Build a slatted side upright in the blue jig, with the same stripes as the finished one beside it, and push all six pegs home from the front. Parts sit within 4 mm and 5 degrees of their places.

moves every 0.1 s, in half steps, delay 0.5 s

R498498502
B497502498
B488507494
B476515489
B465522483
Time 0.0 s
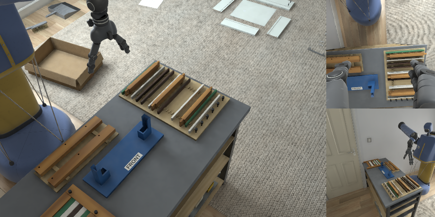C550 R441730512500600500570500572152t500408677i515590678m485590678e349621454

B458526479
B453530477
B450532476
B451531476
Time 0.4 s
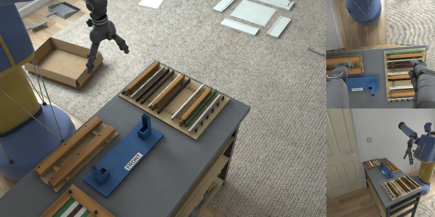C550 R439730513500600501571500571152t500408677i515590678m485590678e347621456

R502500500 B455528478
B461524481
B470519485
B480513490
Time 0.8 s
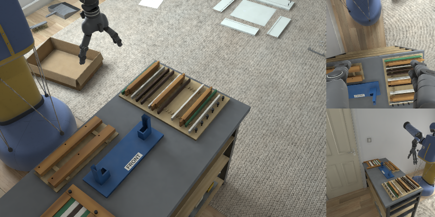C550 R430729526500600500575500566152t500408677i515590678m485590678e336621473

B491507494
hold
hold
hold
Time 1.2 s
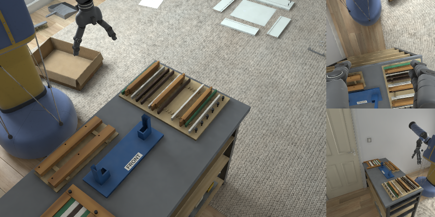C550 R422730538500600500579500561152t500408677i515590678m485590678e324621492

hold
hold
hold
hold
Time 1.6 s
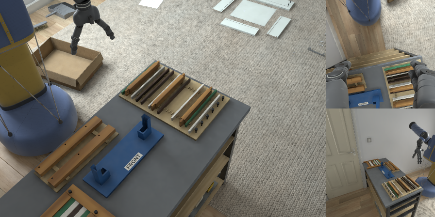C550 R421730539500600500580499560152t500408677i515590678m485590678e322621499

hold
hold
R497508486500490498500t500508500i500492500m500492500
R491516468500480496500t500512500i500488500m500488500
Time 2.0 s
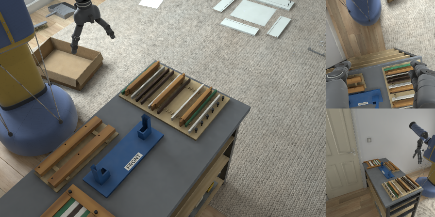C550 R421729540500600500580500560152t500408677i515590678m485590678e323620500

R488524448500470492500t500511500i500489500m500489500
R486530433500462490500t500509499i500490499m500490499
R483534421500456490500t500507500i500489500m500489500
R483536415500450490500t500506500i500489500m500489500e437518422
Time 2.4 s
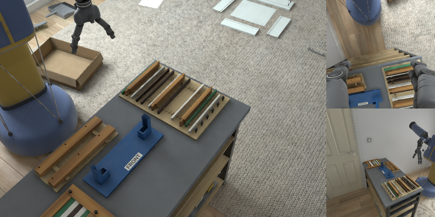C550 R421730540500600500579500561152t500408677i515590678m485590678e323620500

R483538417498450490500t500506500i500488500m500488500
R483538415498450488500t500507500i500489500m500489500
R483540415500452488500t500507500i500489500m500489500
R483540413500452488500t500508500i500488500m500488500e437534430
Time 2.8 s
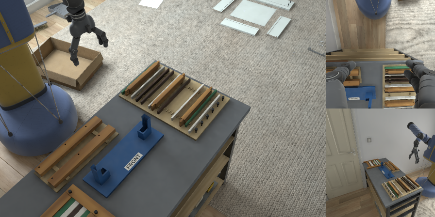C550 R418735526506600501561495579130t500423677i515575678m485575678e316621490

R483538415500450488500t500508500i500488500m500488500e440532438
R483536415498450488500t500509500i500488500m500488500
R485536415498452488500t500509500i500488500m500488500
R485538413500450488500t500509500i500488500m500488500
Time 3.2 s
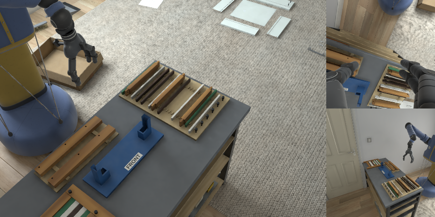C550 R414743506513599505526492596108t500431677i515561678m485561678e304623478

R483538415500450490500t500509500i500490500m500490500
R483538413498452488500t500510500i500495500m500495500e469538461
R485536415498452488500t500511500i500496500m500496500e472550455
R485534415498452488500t500512500i500498500m500498500e476570449
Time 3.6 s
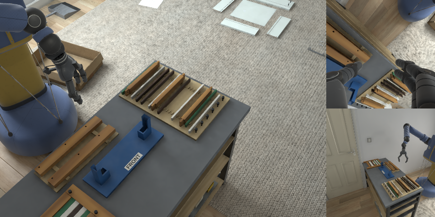C550 R410752487519598511487491599085t500440677i515547678m485547678e293627467

R485536421500456490500t500502499i500497499m500497499e482578451
R488530434500462492500t500508498i500492498m500492498e489570462
R492522452498470492500t500502500i500499500m500499500e497558470
R495516470498480494500t500510498i500495499m500495499e499550476
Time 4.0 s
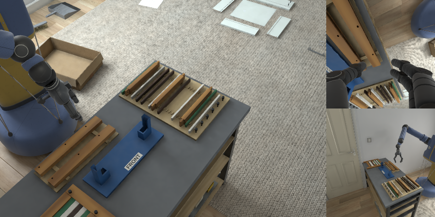C550 R407760467521596519450494586063t500451677i515537678m485537678e285632460

R499508486498490498500t500502501i500504501m500504501e501542482
hold
R500500504t500498501
hold
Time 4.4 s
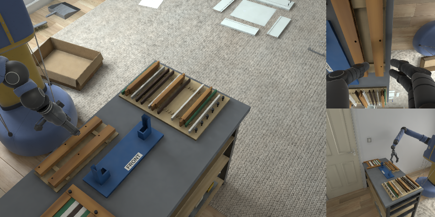C550 R403767450521594526425498566050t500460676i515532677m485532677e281642452

hold
hold
hold
R502502506
